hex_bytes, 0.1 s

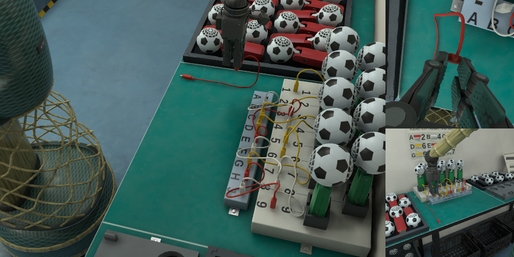R 76 750 975, -3 100 2, -30 1 -95, 17. Camera 889, -4 73 69, 100 5 0

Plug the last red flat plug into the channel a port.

88C8498167F98E87F0EBD
